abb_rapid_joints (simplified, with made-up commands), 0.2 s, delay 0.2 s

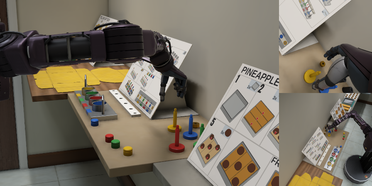R joints 116 69 -123 102 69 -54 51, 530 -342 116, -1 0 -100, 99 -16 -1, 68, tips 12 -1 105, 20 79 105, 6 79 106, -8 34 56, -18 32 50. Torso joints 579. Base. Camera -443 -1050 463, 73 63 -27, 66 -75 1
MoveAbsJ [116.4,69.2,-122.7,102.5,69.4,-54.1,50.7], v10, fine, tool0;
g_MoveTo 67.6;
Set_thumb [12.5,-1.0,104.6];
Set_index [19.8,79.4,105.5];
Set_middle [5.5,79.1,105.6];
Set_ring [-8.0,34.0,55.6];
Set_little [-17.6,32.5,49.7];
Set_torso [578.6];
Set_base [0.0,0.0,0.0];

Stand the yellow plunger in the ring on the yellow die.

MoveAbsJ [114.4,69.7,-123.3,100.4,67.9,-51.3,50.3], v50, fine, tool0;
g_MoveTo 67.9;
Set_thumb [12.8,-1.4,104.7];
Set_index [19.7,80.1,105.4];
Set_middle [5.5,79.2,105.6];
Set_ring [-8.0,34.0,55.7];
Set_little [-17.9,32.9,49.1];
